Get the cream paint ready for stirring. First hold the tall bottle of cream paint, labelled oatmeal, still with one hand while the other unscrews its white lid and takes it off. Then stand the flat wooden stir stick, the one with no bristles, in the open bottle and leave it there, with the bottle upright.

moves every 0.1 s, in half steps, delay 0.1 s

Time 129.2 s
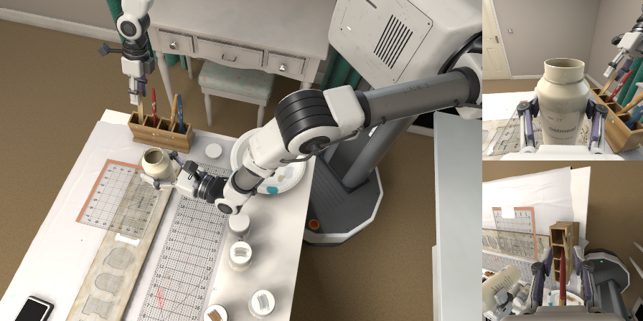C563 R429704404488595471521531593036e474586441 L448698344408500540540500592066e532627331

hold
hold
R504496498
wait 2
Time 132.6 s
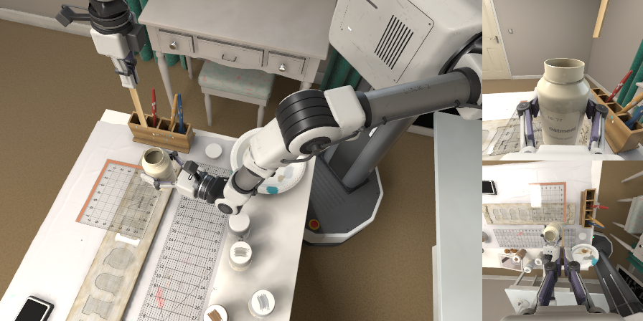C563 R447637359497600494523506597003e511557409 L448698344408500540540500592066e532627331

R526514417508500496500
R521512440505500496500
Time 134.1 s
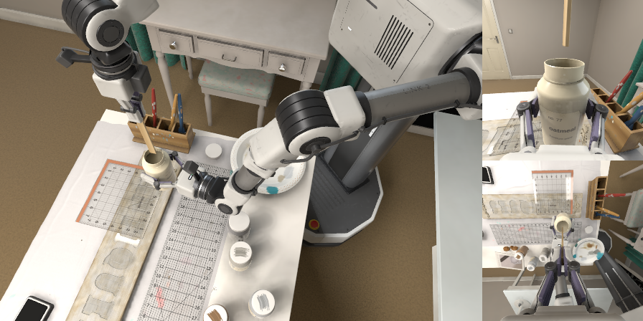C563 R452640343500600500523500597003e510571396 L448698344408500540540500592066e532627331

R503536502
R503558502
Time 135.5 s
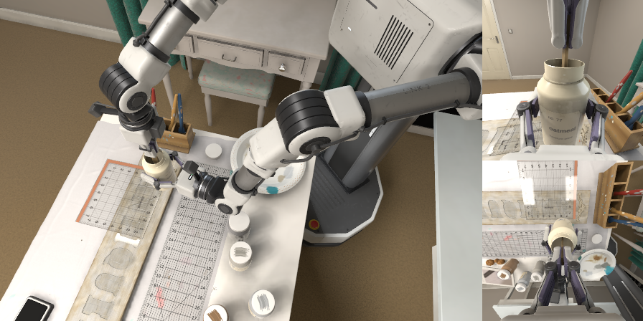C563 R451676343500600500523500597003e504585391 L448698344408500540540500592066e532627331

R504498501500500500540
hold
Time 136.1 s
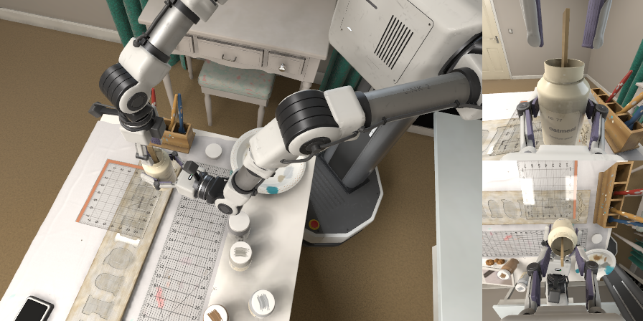C563 R452676343500600500523500597046e504585391 L448698344408500540540500592066e532627331

R503494502
R503476502
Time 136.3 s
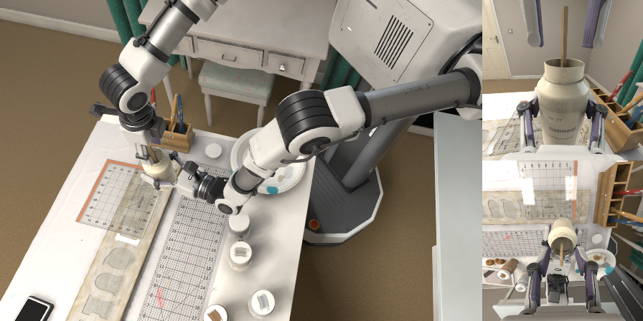C563 R452676343500600500523500597046e504585391 L448698344408500540540500592066e532627331

R503454502 L506496499
R503426502 L523496493
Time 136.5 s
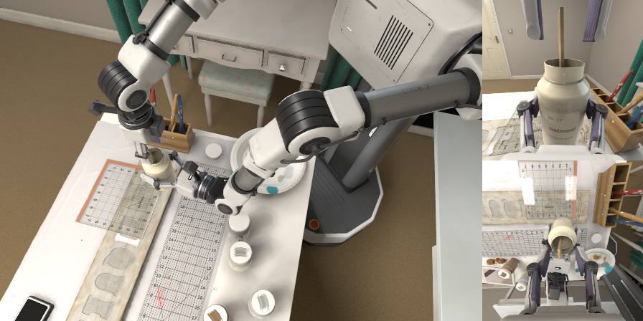C563 R451672343500600500523500597046e505583391 L448698344408500540540500592066e532627331

R503406502 L545494484
R504398501 L571492476
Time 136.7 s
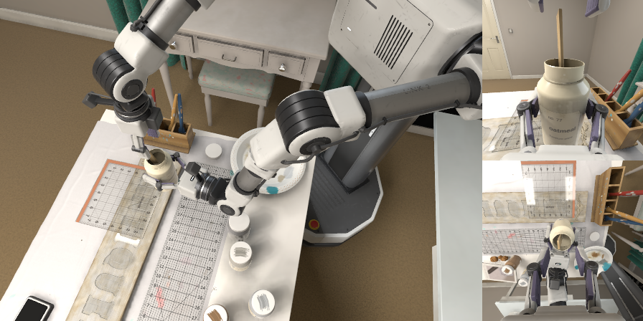C563 R451665343500600500523500597046e506581392 L451698343408500540540500592066e532627331

R504402501 L591490474500504500500
R504422501 L603482481500508500500
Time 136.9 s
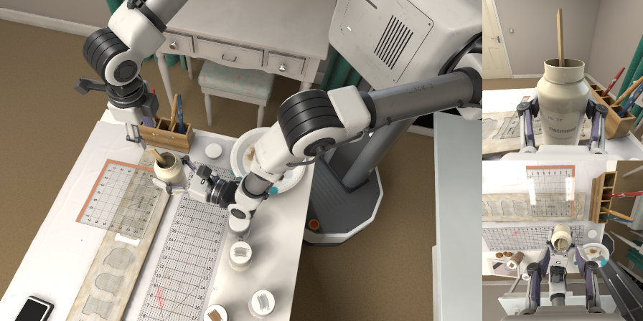C563 R452655343500600500523500597046e508576393 L458698340408501540540500592066e533624328

R503446502 L606476490502510501500
R503472502 L606468506500514503500
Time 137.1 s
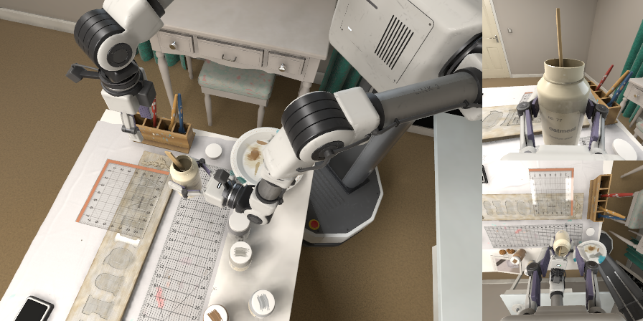C563 R452648343500600500523500597046e509573394 L469696338409501542542500591066e534620324

L605464517500518503500
L608464520500522503500
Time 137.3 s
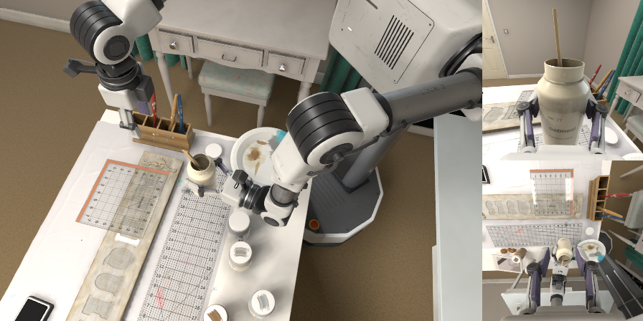C563 R452646343500600500523500597046e509573395 L482692339412501547547500588066e536614319

L611470512502524501500
L611484500502524501500
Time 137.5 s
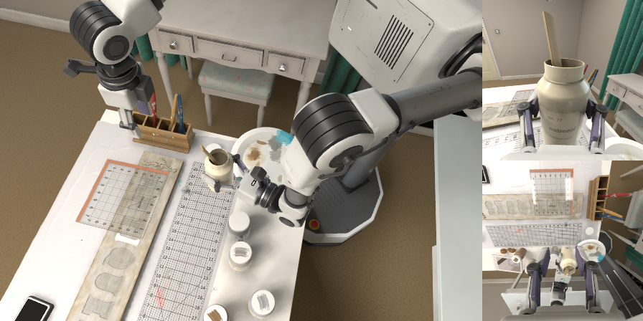C563 R452646343500600500523500597046e509573395 L493690341416500554554500584066e539611314

L614498489500524500500
L608516474499524502500
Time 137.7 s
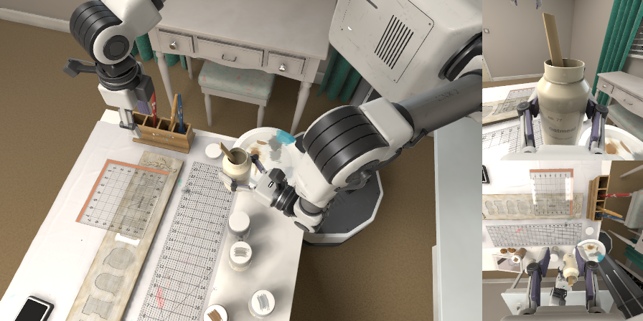C563 R452646343500600500523500597046e509573395 L504689340420500560560500580066e543610305

L601530464499524502500
L592544455500522500500
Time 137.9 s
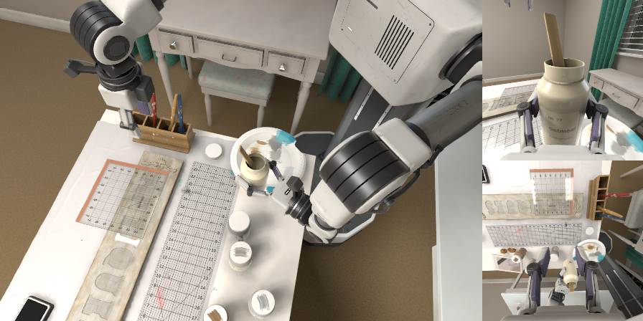C563 R452646343500600500523500597046e509573395 L512691337424500565565500576066e546612300

L582552449500520500500
L575560444500520500500
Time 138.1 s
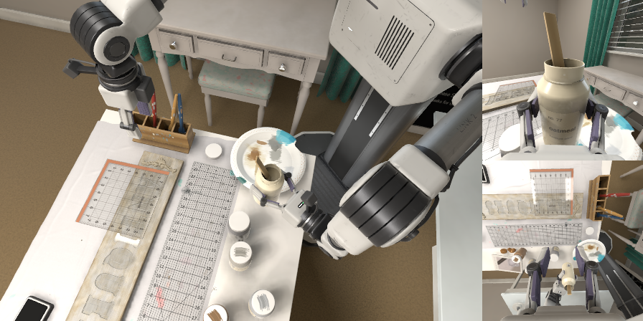C563 R452646342500600500523500597046e509573395 L522697330430500571571500570066e557619286

L572564442500518500500
L565566441498516499500
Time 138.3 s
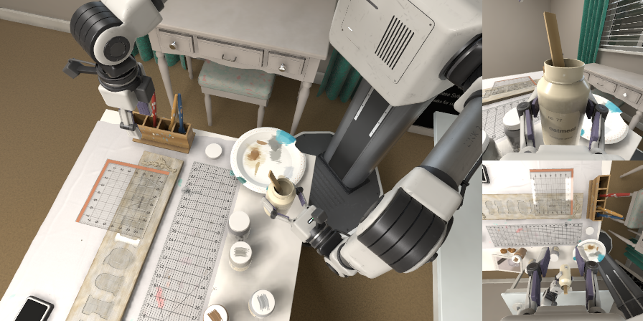C563 R452646342500600500523500597046e509573395 L528702326433499575575500567066e560622282

R501498506 L560570445498514499500
L542572462498510499500
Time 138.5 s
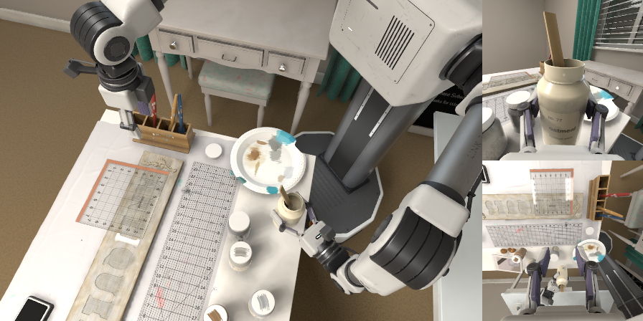C563 R452646342500600501523500597046e509573395 L535711318438500579579500562066e568632276

L526570479498506499500
L511556496
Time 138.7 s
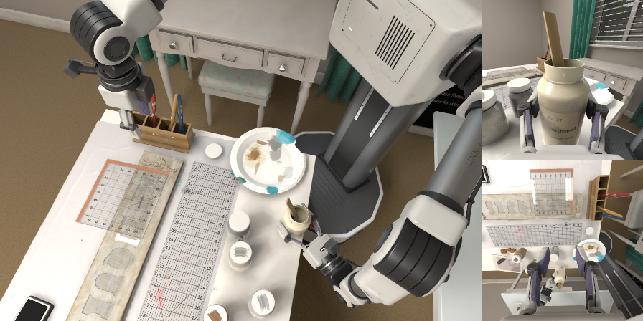C563 R452646342500600501523500597046e509573395 L538717315440500580580500560066e570636276

L503538502
L502518504
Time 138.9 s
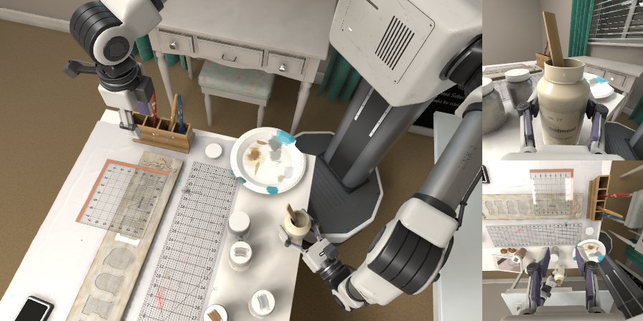C563 R452646343500600501523500597046e509573395 L538723315441500580580500559066e570644278

hold
L502498504500500500500
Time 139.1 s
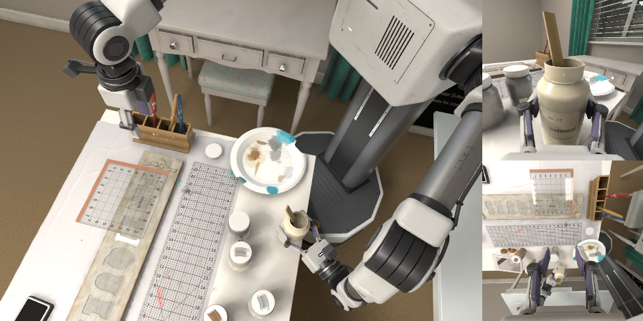C563 R452646343500600501523500597046e509573395 L538724315440500580580500560066e570645278

hold
L500498503
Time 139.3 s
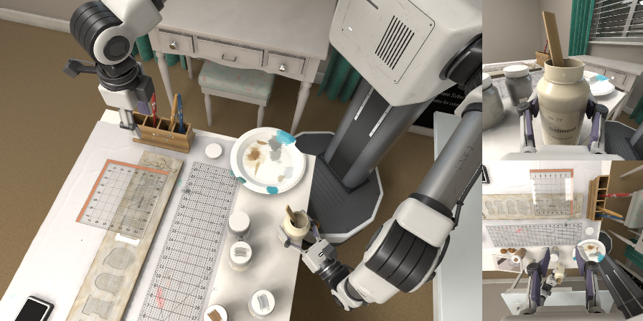C563 R452646343500600501523500597046e509573395 L539724315440500580580500560066e570645278

hold
hold
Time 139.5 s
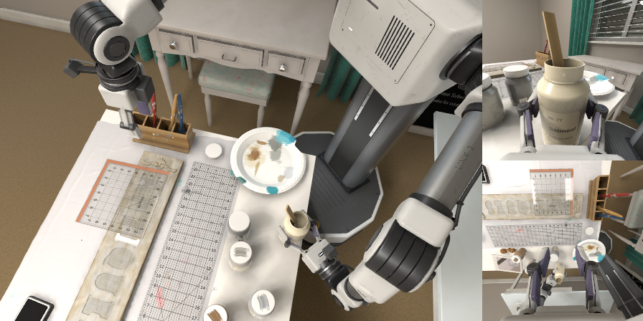C563 R452646343500600501523500597046e509573395 L539724315440500580580500560066e570645278

R501498506
hold
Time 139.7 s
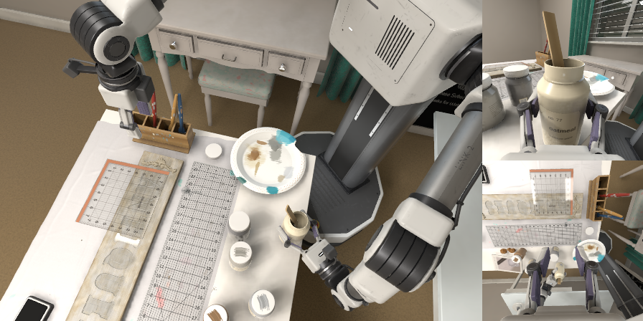C563 R452646343500600501523500597046e509573395 L539724315440500580580500560066e570645278

R501498506
hold
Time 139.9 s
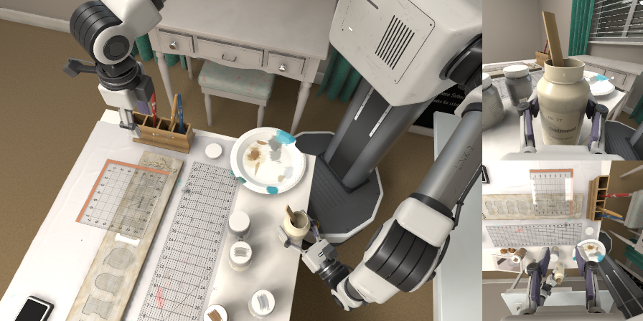C563 R452646343500600501523500597046e509573395 L539724315440500580580500560066e570645278

hold
L500500503500500500530
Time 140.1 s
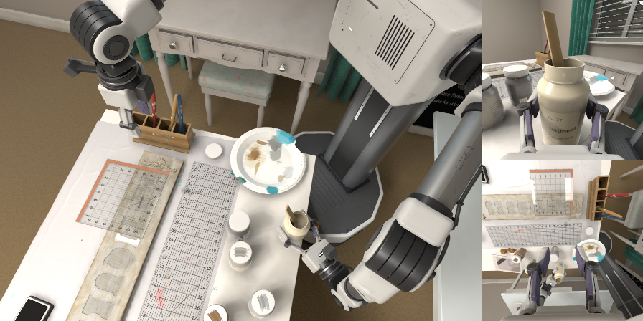C563 R452646343500600501523500597046e509573395 L539724315440500580580500560066e570645278

hold
hold
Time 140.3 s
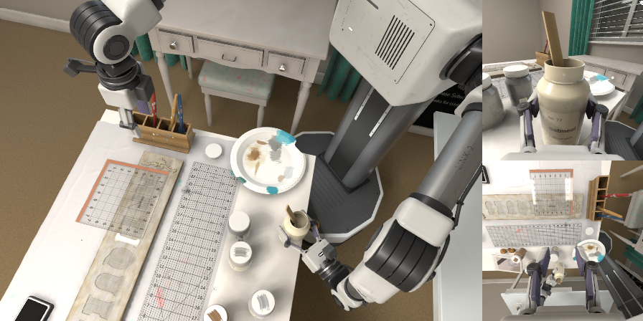C563 R452646343500600501523500597046e509573395 L538724315440500580580500560079e570645278

hold
hold
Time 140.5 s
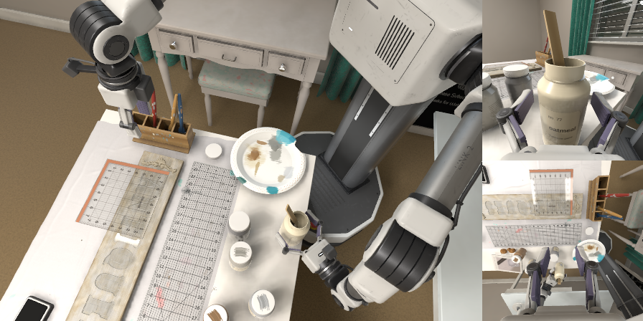C563 R452646343500600501523500597046e509573395 L538724315440500580580500560096e570645278

hold
L506494495
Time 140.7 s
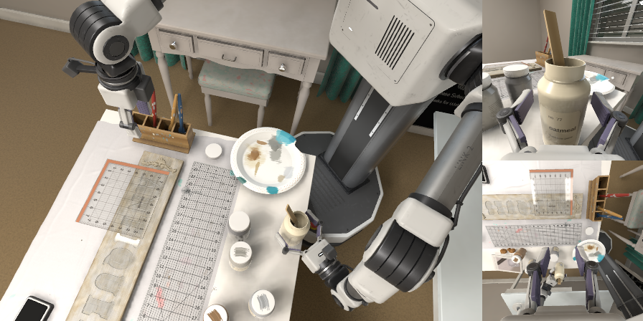C563 R452646343500600501523500597046e509573395 L538724315440500580580500560096e570645279

L515486484
L527478468
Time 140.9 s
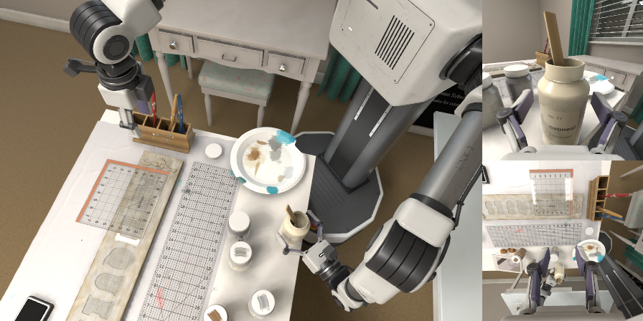C563 R452646343500600501523500597046e509573395 L539724314440500580580500560096e570645278

L538470454
L545464441
